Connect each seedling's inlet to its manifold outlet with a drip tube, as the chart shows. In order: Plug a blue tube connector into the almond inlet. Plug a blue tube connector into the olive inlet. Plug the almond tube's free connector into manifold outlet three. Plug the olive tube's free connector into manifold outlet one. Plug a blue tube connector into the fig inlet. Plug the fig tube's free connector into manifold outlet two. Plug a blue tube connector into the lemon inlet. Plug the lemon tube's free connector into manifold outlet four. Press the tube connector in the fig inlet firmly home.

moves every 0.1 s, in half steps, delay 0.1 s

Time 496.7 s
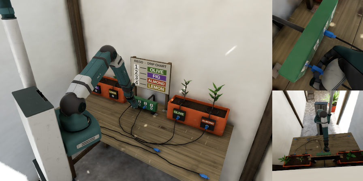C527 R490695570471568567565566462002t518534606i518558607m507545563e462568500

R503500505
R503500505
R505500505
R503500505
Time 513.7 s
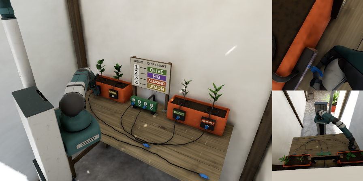C527 R403694629455554571552580472003t517533607i518558608m507545563e418607517

R510496512
R510496512
R510496514
R509494516
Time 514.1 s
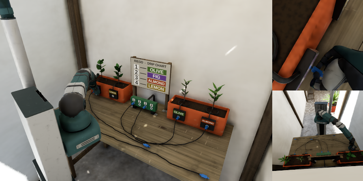C527 R403694629455555570553580472003t516534606i518558608m507545563e418610517

R511492516t505521486i505479486
R509496516
R507496516
R504500511
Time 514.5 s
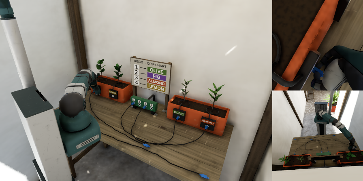C527 R405694630455555570553580472003t515534606i518558608m507545563e419612517

hold
R506500509
R507498507
R503498505
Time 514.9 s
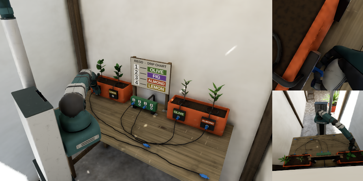C527 R405694630455555571553580472003t515534606i518558609m507545563e419612517

R500500502
R498500498
R497500495
hold
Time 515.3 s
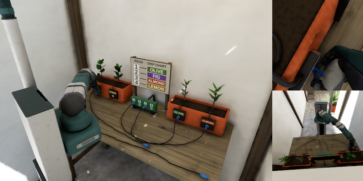C527 R405694630455554571553580472003t515534607i518558609m507545563e419610517

Rt504520487i504481486
R498500498i505480486
Rt504521486i505479485
hold
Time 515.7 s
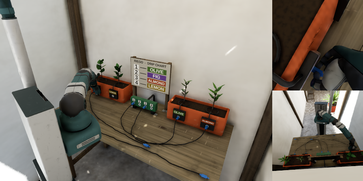C527 R404694630455554571553580472003t516534607i518558609m507545563e419609517

hold
Rt502513493i502487492
Rt500501499i500498499
Rt499498500i498501500
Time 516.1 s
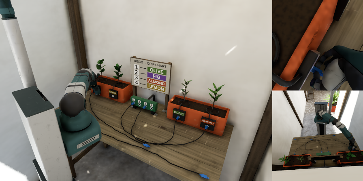C527 R404694630455555570553580472003t518534607i524558610m507545563e418609517

R503496505t497496500i493503499
Rt499490500i497509499m500499502
Rt500490500i498511498m500499506
Rt501493500i498508498
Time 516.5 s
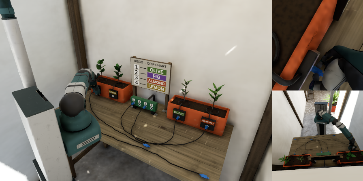C527 R404694630455554571553580472015t516525606i518566609m507544565e418609517

Rt501500500i499502499m500500506
R506490489m500500506
R519470465m500500505
R521446441
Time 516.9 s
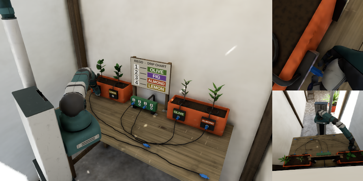C527 R405693629455554571553580472017t517525606i517569608m507544571e418607517

R508432422500496498500m499500502
R503436419503486494500
R518458422504476487500
R540484426507468483500
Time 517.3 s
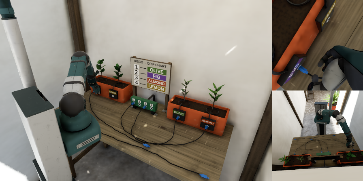C527 R407681613452554569557579478016t517526606i517568608m506543574e420579512

R551498430508466479500
R553500432508466479500
R553500434508468477500
R555500433508468477500
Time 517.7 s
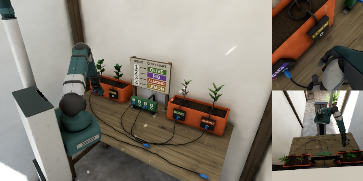C527 R418680597444558560572569500016t517526606i517568608m506543574e426564506

R555500433507468475500
R555498433507470475500
R553500432507470475500
R555500433505470472500
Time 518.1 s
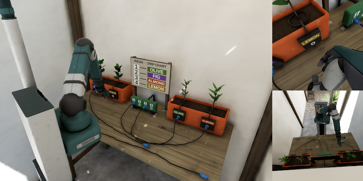C527 R429680583443565550581555520016t517526606i517568608m506543574e432557501

R555500433505472472500
R553498434505472472500
R553500432503472472500
R555500435503474470500
